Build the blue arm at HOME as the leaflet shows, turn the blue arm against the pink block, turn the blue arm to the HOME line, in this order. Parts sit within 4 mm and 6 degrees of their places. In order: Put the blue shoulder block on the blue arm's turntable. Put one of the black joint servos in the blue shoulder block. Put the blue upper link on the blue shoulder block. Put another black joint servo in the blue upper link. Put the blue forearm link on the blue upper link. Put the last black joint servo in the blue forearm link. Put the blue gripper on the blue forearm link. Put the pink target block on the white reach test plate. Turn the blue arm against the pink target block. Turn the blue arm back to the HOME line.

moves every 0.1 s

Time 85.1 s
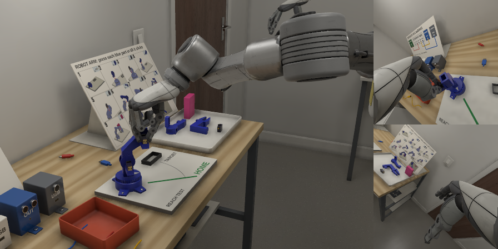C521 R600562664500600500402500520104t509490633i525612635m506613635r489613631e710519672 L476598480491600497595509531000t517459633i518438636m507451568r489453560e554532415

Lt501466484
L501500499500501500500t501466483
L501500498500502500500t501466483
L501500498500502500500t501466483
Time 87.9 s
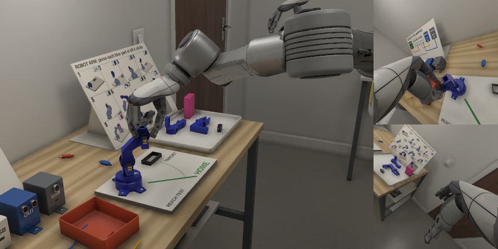C521 R600562664500600500402500520104t509490633i525612635m506613635r489613631e710519672 L477593479491600497595509529013t515470634i517428636m507453580r489457571e556530414

L504460504499502500500t499503501i499497500
L505458511497506500500e500487504
L505469518495510500500t500503500
L505487525493514499500i500499500
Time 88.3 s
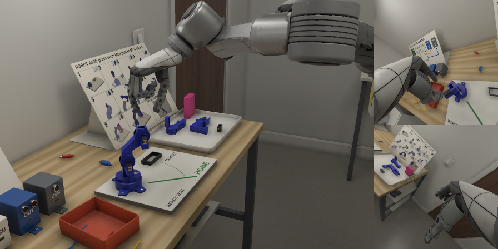C521 R600562664500600500402500520104t509490633i525612635m506613635r489613631e710519673 L478578483491599494597511521017t515473635i516425636m507453580r489457571e557525415

L505502529491517499500
L505508530491517499500
L506509530492517499500
L507508529492517499500
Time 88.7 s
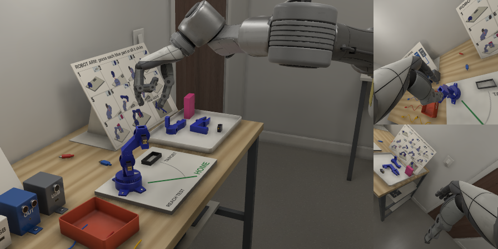C521 R600562664500600500402500520104t509490633i525612635m506613635r489613631e710519673 L480580495490598484599510496018t515473634i516425636m507453580r489457571e550528421

L507508529492517500500
L507509530492517501500
L507509530492517503500
L507508530493517504500
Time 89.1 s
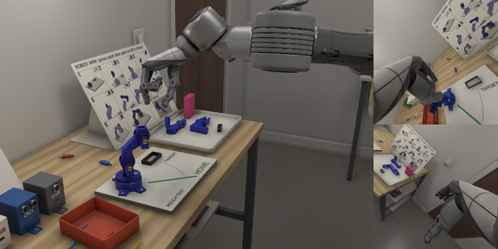C521 R600562664500600500402500520104t509490633i525612635m506613635r489613631e710519672 L482583506485596476596508473018t515473634i516425636m507453580r489457571e543532428

L507508529493517505500
L507509528493517506500
L508509528494517506500e489508515
L508509528494517506500
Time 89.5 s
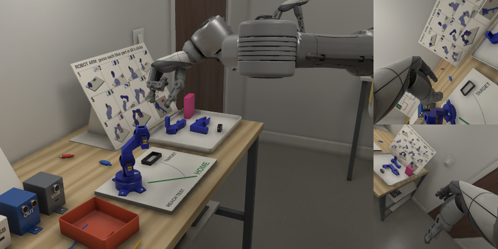C521 R600562664500600500402500520104t509490633i525612635m506613635r489613631e710519672 L484587520469590471584511447018t515473634i516425636m507453580r489457571e539536434

L507508528494517506500
L507509528493517506500
L507509528493518506500
L507509527493518506500
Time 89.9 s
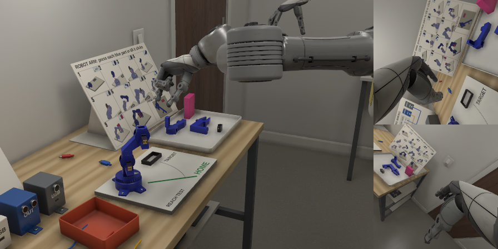C521 R600562664500600500402500520104t509490633i525612635m506613635r489613631e710519672 L486590531456585471569511429018t515473634i516425636m507453580r489457571e534540440

L507509526494517506500
L507509527494517505500e492506515
L507509527494517505500
L507508527494517506500
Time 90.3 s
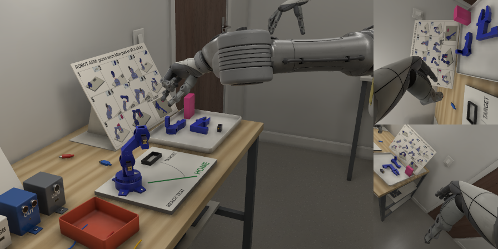C521 R600562664499600500402499520104t509490633i525612635m506613635r489613631e710519672 L488595545441577476546507411018t515473634i516425636m507453580r489457571e531543446

L507509527494517506500
L506509527495517507500
L506508526496517507500
L507509525498518508500
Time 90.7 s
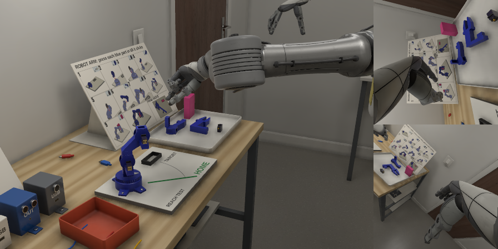C521 R600562664500600500402500520104t509490633i525612635m506613635r489613631e710519672 L490598557429569486522503403018t515473634i516425636m507453580r489457571e528547453

L507509524499518509500e496511509
L506509524500518509500
L505508525500517508500
L505509525500517508500
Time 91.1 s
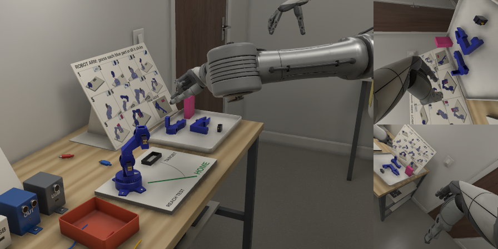C521 R600562664499600500402499520104t509490633i525612635m506613635r489613631e710519672 L492602569420560504497502400018t515473634i516425636m507453580r489457571e527552456

L506514523500517508500
L505521522500517508500
L503527516501513506500
L502531507
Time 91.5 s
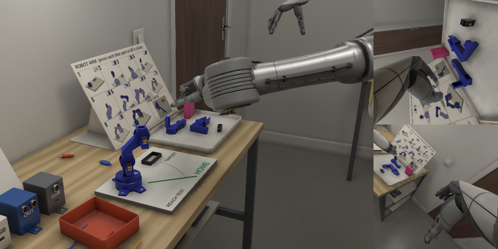C521 R600562664499600500402499520104t509490633i525612635m506613635r489613631e710519672 L493608578417551520476499403018t515473634i516425636m507453580r489457571e527561459

L501525500
hold
L500502499500500500500
hold
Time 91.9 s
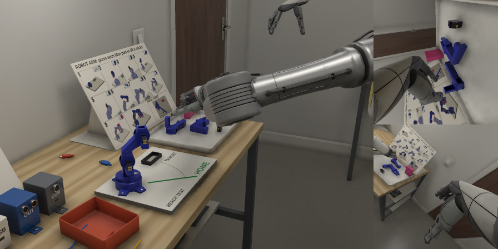C521 R600562664499600500402499520104t509490633i525612635m506613635r489613631e710519672 L493616579417550523474500404018t515473634i516425636m507453580r489457571e528567460

hold
hold
hold
L500499498
hold
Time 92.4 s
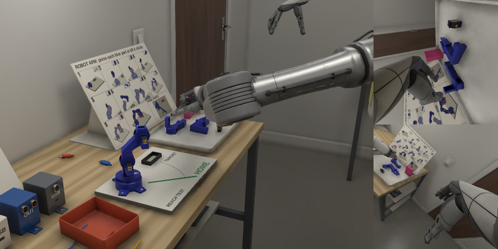C521 R600562664499600500402500520104t509490633i525612635m506613635r489613631e710519672 L493617579417550523474500404018t515473634i516425636m507453580r489457571e528567460

L501499498
hold
hold
L496508499
L491516500500501500500e502512504
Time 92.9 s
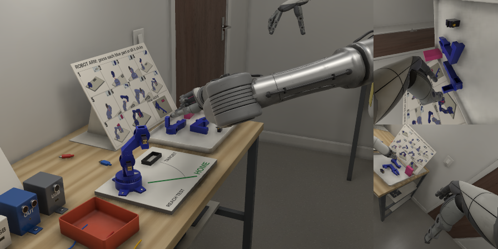C521 R600562664499600500402499520104t509490633i525612635m506613635r489613631e710519672 L493618579417550523474500404018t515473634i516425636m507453580r489457571e528568460

L487522502e503517505
L485521502501501501500e503518507
L487516502e502514506
L491507501e501508505
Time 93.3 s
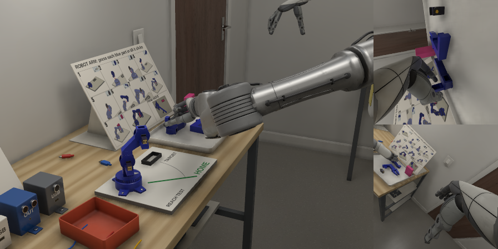C521 R600562664500600500402500520104t509490633i525612635m506613635r489613631e710519672 L486627581417550524472500404018t515473634i516425636m507453580r489457571e529574462

L496502500e501505502
hold
hold
Lt500498500i500503500
Lt501495500i500506500
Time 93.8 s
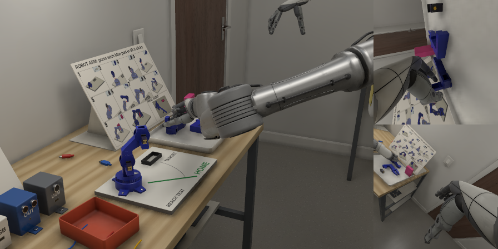C521 R600562664499600500402499520104t509490633i525612635m506613635r489613631e710519672 L486627581417550524472500404018t515473634i516426636m507453580r489457571e529575462

Li500506500
Lt500496500i500507499
Lt501497500i501507499
Lt501497500i501506500
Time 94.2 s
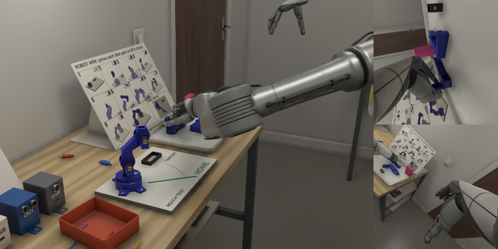C521 R600562664499600500402500520104t509490633i525612635m506613635r489613631e710519672 L486627581417550524472500404008t516468634i517434635m507453580r489457571e529575462

L500499499t500497500
Lt499500500i499500500
Lt501485495i502514494m500500498r500500499
Lt503470488i505528486m500500496r500500497
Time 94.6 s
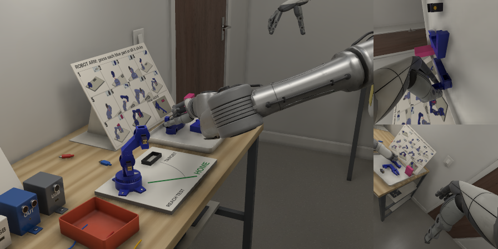C521 R600562664499600500402500520104t509490633i525612635m506613635r489613631e710519672 L485627581417550524472500404005t516467634i517437635m507453580r489457571e529575462

Lt505461481i508537479
Lt504462482m500500497r500500497
Lt504462481m500500497r500500497
Lt505462482m500500497r500500497
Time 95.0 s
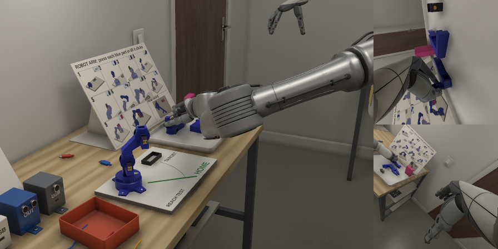C521 R600562664499600500402500520104t509490633i525612635m506613635r489613631e710519672 L485627581417550524472500404003t516464633i517438635m507453576r489457567e530575462

Lt505462481m500500497r500500497
Lt505463482m500500497r500499497
Lt505462481m500500497r500499497
Lt505463482m500500497r500499497
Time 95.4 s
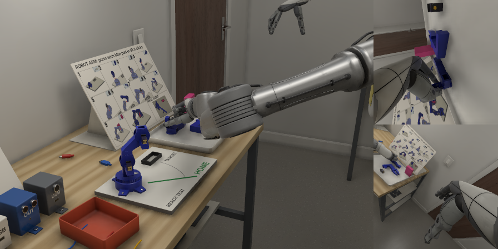C521 R600562664499600500402500520104t509490633i525612635m506613635r489613631e710519672 L485627581417550524472500404003t516464633i517438635m507452572r489456563e530575462

L500498499t504463482m500500497r500499498
L501492499t504463482m500500497
L501484499t504463482m500499498r500499499
L501474499t504463482m500499498r499498499
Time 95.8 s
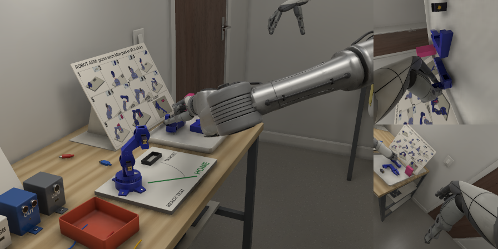C521 R600562664500600500402500520104t509490633i525612635m506613635r489613631e710519672 L486624581417550524472500404003t516464633i517438635m507452569r489455561e529573462

L500468499t504463482
L501470499t504463482
L500478499t504463482
L500488499t504463482
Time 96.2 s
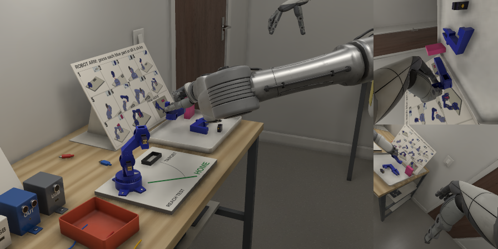C521 R600562664499600500402500520104t509490633i525612635m506613635r489613631e710519672 L486614581417549524472500404003t516464633i517438635m507451568r488453560e527564461

Lt504463482
Lt504463482
Lt504463482
L501498498500499499500t504463482
L501496493500496497500t504463482
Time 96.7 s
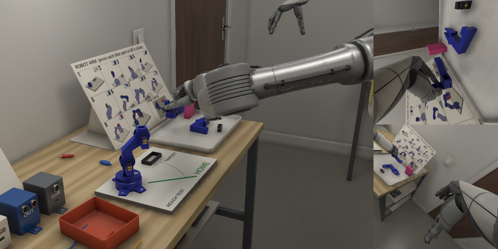C521 R600562664499600500402500520104t509490633i525612635m506613635r489613631e710519672 L485612581417550524473500404003t516464633i517438635m507451568r488453560e527562461

L501494488500493494500t504463482
L502491483500489491500t504463482
L502489479500486489500t504463482
L502489477500484488500t504463482
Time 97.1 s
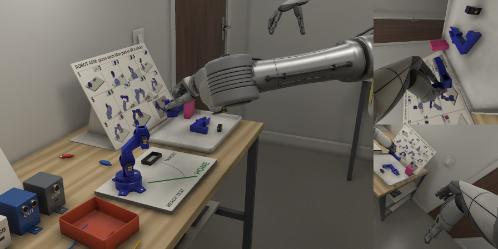C521 R600562664499600500402500520104t509490633i525612635m506613635r489613631e710519672 L486609574421560512487503401003t516464633i517438635m507451568r488453560e527556458

L502489477500484488500t504463482e499478498
L501489477499484488500t504463482
L501488477500484488500t504463482
L501489476500484488500t504463482
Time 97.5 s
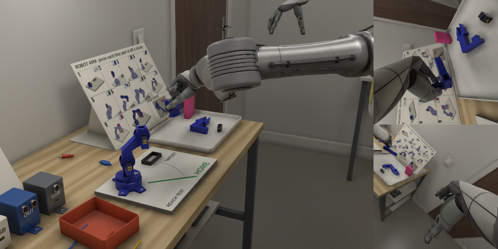C521 R600562664500600500402500520104t509490633i525612635m506613635r489613631e710519672 L487606564431573495511503401003t516464633i517438635m507451568r488453560e527548456

L501489476501484488500t504463482
L500489476504484489500t504463482
L501491475506484490500t504463482
L501492474507485491500t504463482
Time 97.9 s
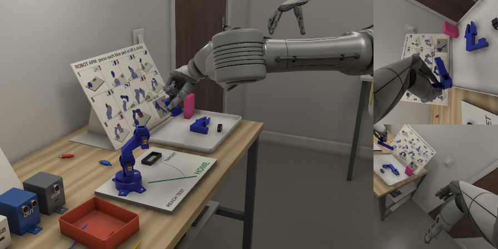C521 R600562664499600500402500520104t509490633i525612635m506613635r489613631e710519672 L487603555445582486531504405003t516464633i517438635m507451568r488453560e529543450

L501492474508485491500t504463482
L501493474509485491500t504463482
L500493475509485492500t504463482
L500493474509485492500t504463482i508537479e510492483
